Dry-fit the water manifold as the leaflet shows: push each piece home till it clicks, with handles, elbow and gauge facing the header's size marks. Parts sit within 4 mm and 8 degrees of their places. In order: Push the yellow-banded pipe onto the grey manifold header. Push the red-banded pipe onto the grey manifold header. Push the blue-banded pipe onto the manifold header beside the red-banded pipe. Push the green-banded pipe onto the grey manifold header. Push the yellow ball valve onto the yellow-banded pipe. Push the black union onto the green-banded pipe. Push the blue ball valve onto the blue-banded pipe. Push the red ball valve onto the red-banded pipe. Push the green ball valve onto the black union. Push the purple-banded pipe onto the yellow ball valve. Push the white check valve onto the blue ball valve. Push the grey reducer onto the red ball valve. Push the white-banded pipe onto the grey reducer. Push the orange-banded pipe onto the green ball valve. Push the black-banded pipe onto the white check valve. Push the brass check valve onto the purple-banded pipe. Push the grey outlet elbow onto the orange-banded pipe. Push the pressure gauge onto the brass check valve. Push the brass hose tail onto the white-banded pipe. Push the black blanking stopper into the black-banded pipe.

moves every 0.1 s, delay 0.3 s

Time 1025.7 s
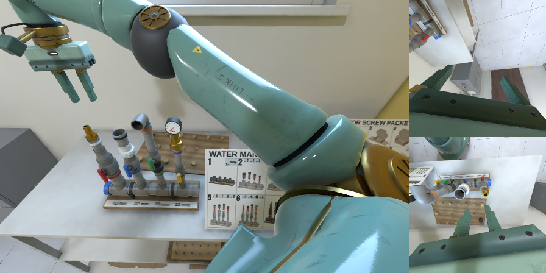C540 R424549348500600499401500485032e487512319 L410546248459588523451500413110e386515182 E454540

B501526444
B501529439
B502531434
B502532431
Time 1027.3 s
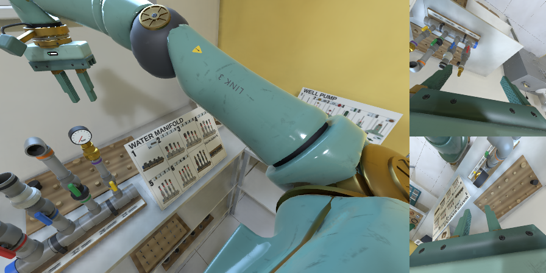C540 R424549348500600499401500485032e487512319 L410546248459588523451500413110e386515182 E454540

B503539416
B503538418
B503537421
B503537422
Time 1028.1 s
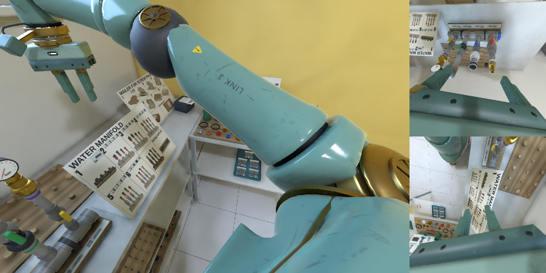C540 R424549348500600499401500485032e487512319 L410546248459588523451500413110e386515182 E454540

B502527443
B501525448
B501522452
B501519458
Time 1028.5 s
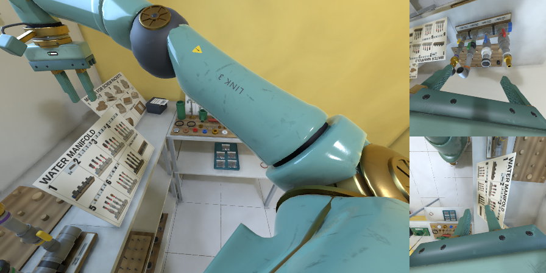C540 R424549348500600499401500485032e487512319 L410546248459588523451500413110e386515182 E454540

B501517463
B500515468
B500512475
B500509481
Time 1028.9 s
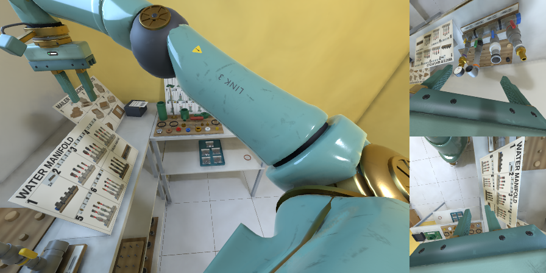C540 R424549348500600499401500485032e487512319 L410546248459588523451500413110e386515182 E454540

B500506487
B500504493
hold
hold
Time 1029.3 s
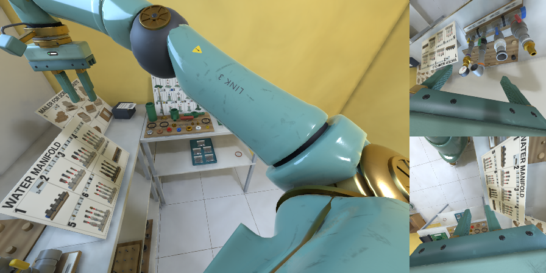C540 R424549348500600499401500485032e487512319 L410546248459588523451500413110e386515182 E454540

hold
hold
hold
hold
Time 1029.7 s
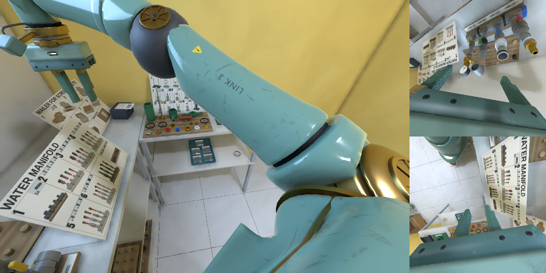C540 R424549348500600499401500485032e487512319 L410546248459588523451500413110e386515182 E454540

E506500
E525500
E553500
E585500
E615500
E638500
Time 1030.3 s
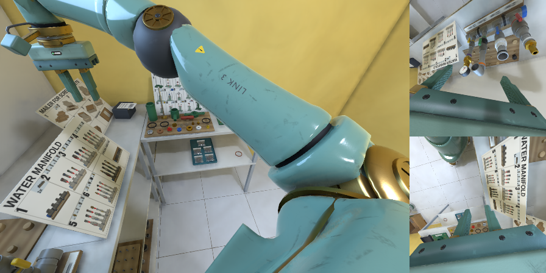C540 R430549351500600499400500490032e492512319 L411546253460588525446500416110e384515188 E457540

E655500
E662500
E660500
E649500
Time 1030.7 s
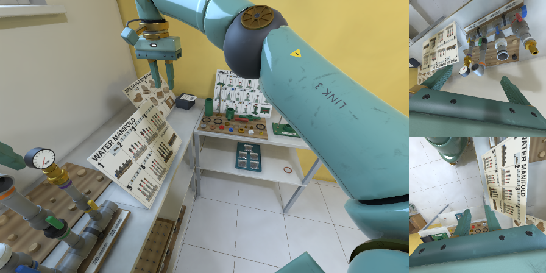C540 R495549371500600499407500538032e535512314 L432546293477588540413500450110e378515248 E485540

E630500
E603500
E570500
hold
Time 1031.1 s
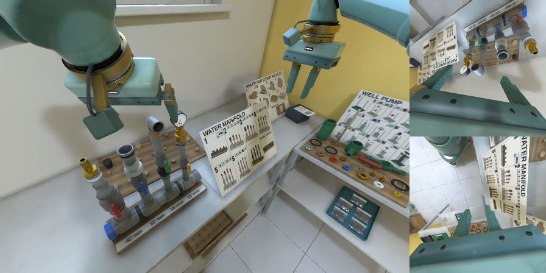C540 R585549345500600500451500587032e580512275 L486546323507588546401500515110e416515321 E523540

hold
hold
hold
hold
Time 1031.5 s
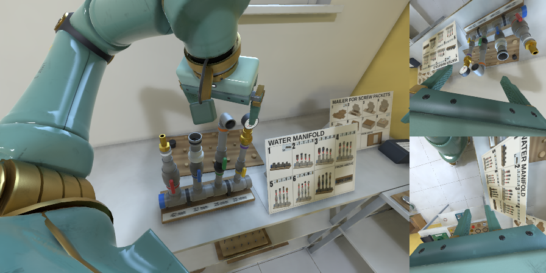C540 R615549315499600500479500598032e590512250 L515546323520588542410500544110e447515343 E541540

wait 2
L493503512499498500460
L485506526499496500460
L478510539498495500461
L475512545498494501500
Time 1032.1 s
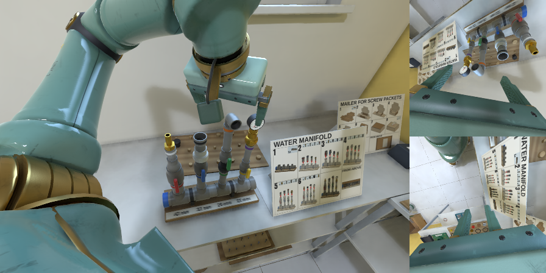C540 R616549314499600500480500598032e590512249 L515546324521588542411500545109e446516343 E541540

L474516547498493501500
L475520546498493501500
L477528542498494500500
L478534538499494500500
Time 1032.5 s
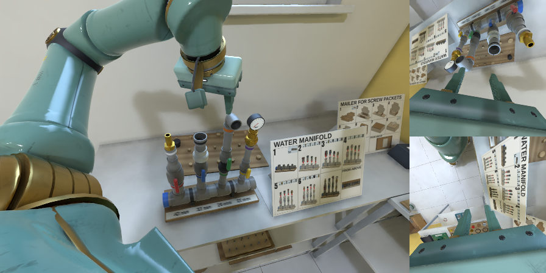C540 R616549314500600500480500598032e590512249 L506551341517590540407500537056e430524341 E541540

L479537537499494501500
L480538536499495501500
L481539536499495500500
L481540535499495500500
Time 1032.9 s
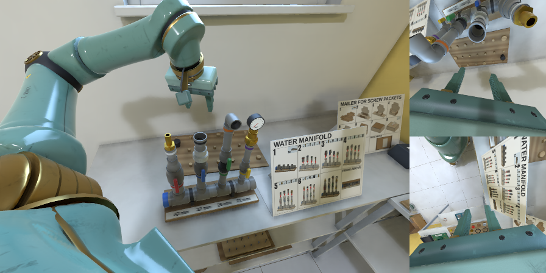C540 R616549314499600500480500598032e590512249 L497564358513591539404501529056e419533338 E541540

L481541534499495500500
L482542533499495500500
L483543532499495500500
L484544531499496500500
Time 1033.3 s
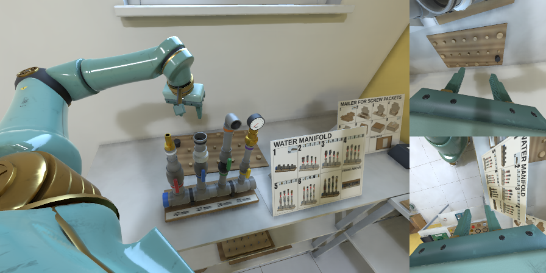C540 R616549314500600500480500598032e590512249 L488581374509593537402501522056e413539335 E541540

L484545531499496500500
L484543531499496500500
L484544531499496500500
L484544531499496500500
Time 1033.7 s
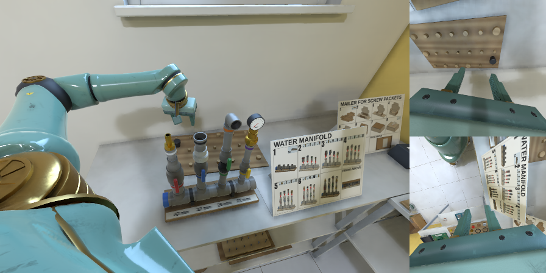C540 R616549314500600500480500598032e590512249 L481600388506594535401501515056e413543335 E541540

L485544531499495500500
L485544531499495500500
L485544531500496500500
L485543531500496500500
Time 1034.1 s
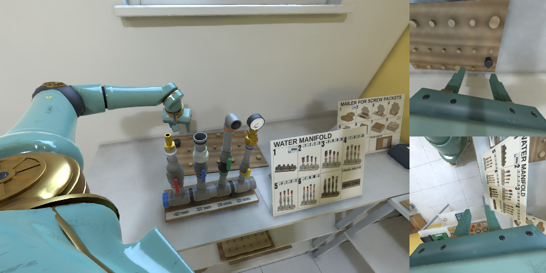C540 R616549314500600500480500598032e590512249 L474619401503594533400501508056e419548338 E541540

L487537526499496500500
L490529520
L495516511500499500500
L500505504501499500500
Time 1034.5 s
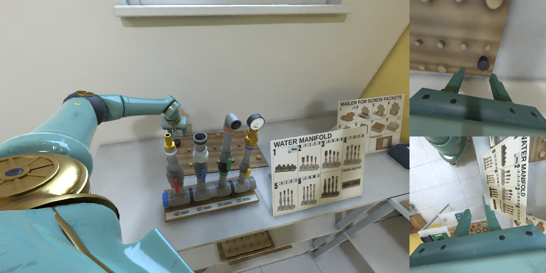C540 R616549314500600500480500598032e590512249 L467638414501595531400500502056e431557342 E541540

hold
hold
hold
hold
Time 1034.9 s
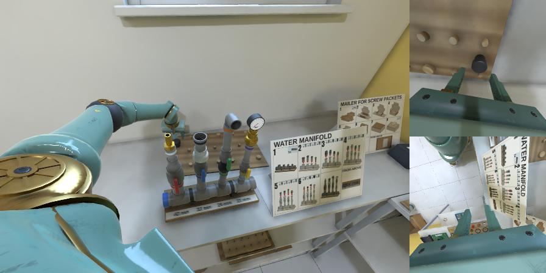C540 R616549314500600500480500598032e590512249 L464644418500595531400500499056e435560343 E541540

hold
L501499500
hold
L501499500
hold
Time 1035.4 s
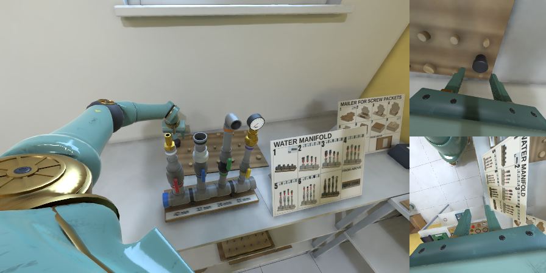C540 R616549314499600500480500598032e590512249 L465644418500595531400500499056e435560343 E541540

hold
L497511500
L495522501500500501500
L496523500
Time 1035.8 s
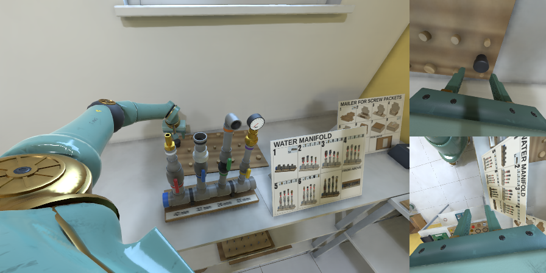C540 R616549314499600500480500598032e590512249 L465643418500595531400500499056e435560343 E541540

L499517500
L500509500
hold
hold
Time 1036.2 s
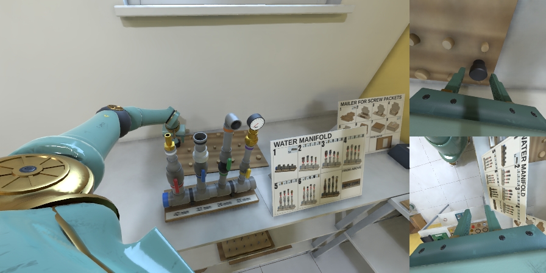C540 R616549314500600500480500598032e590512249 L464652418499595531400500499056e440565342 E541540

L500500499500500500460
L500499499500500500460
L500499499500500500460
L500499500500500500490
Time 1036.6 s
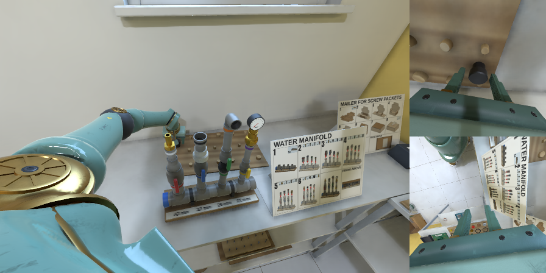C540 R616549314500600500480500598032e590512249 L464653419499595531400499499048e440566342 E541540

L500497500500500500490
L500486499500500500490
L500472498
L502459492500501500500
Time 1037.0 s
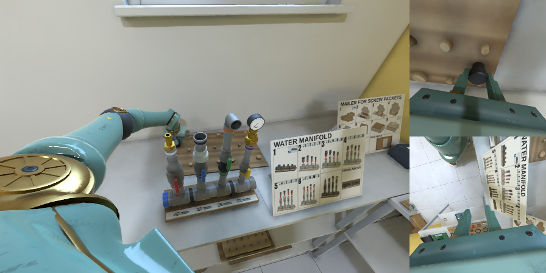C540 R616549314499600500480500598032e590512249 L464653419499595531400500499038e440566343 E541540

L506453484500503500500
L510454475500504500500
L513456469499505499500
L514457467499506500500
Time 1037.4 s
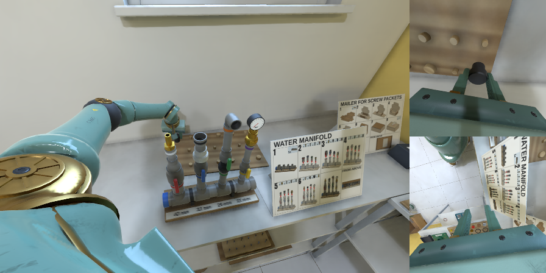C540 R616549314499600500480500598032e590512249 L465638415500595532400499502038e430556342 E541540

L515457467499506500500
L515458467499506500500
L515457466499506500500
L515457466499505500500
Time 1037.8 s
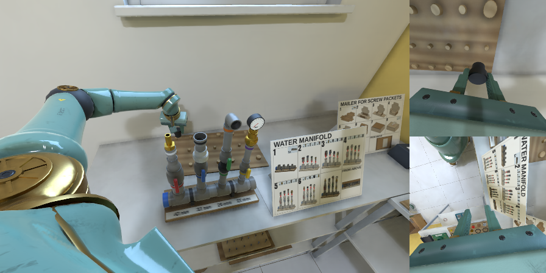C540 R616549314499600500480500598032e590512249 L471619403503595532400500510038e418547338 E541540

L514457467499505500500
L514458468499506500500
L515458467500506500500
L516458466500506500500
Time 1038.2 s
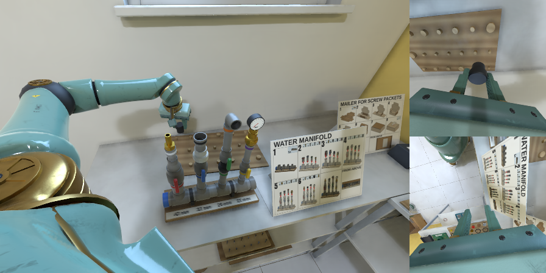C540 R616549314499600500480500598032e590512249 L477601389505595531402500518038e412543334 E541540

L516460464499506500500
L517463461499507500500
L518466460499507501500
Re500500500 L519467458499507501500e511487507
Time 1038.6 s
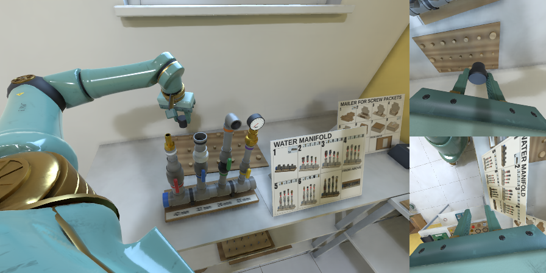C540 R616549314499600500480500598032e590512249 L483584374508595531403500526038e411540333 E541540

L520468457499508500500
L519468458499508500500
L519469458499507500500
L518472459499507500500
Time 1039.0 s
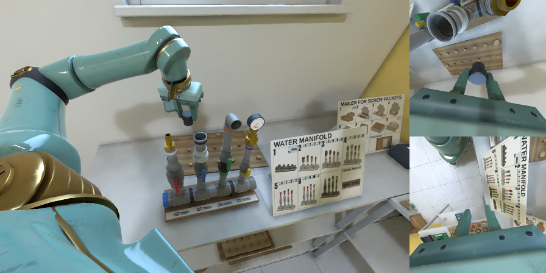C540 R616549314499600500480500598032e590512249 L491569357511595530407500536038e415535336 E541540

L516479464499507500500
L510493477
L504506491
hold
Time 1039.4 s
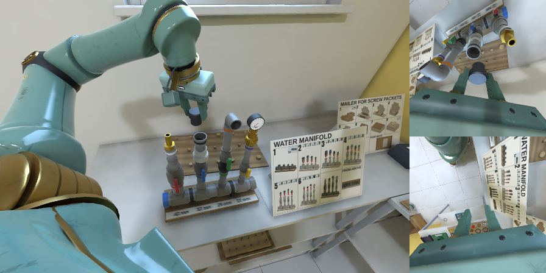C540 R616549314499600500480500598032e590512249 L498558341514595528411500545038e423529340 E541540

L500502500
hold
hold
hold
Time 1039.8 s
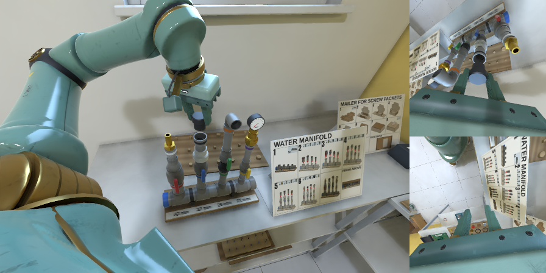C540 R616549314500600500480500598032e590512249 L499560338514595527411500546038e424529340 E541540

hold
L499500500
hold
L499499499
L499499499
hold
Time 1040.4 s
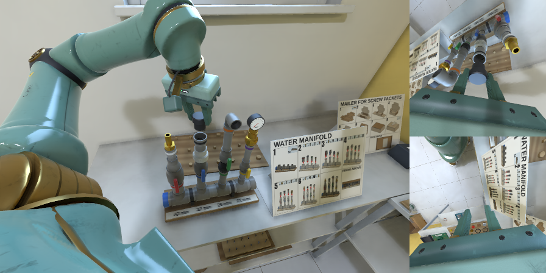C540 R616549314499600500480500598032e590512249 L499560339514595527411500546038e424529340 E541540

L500501499
L500510499501500500500
L501519500502501500500
L500520500
L500517500
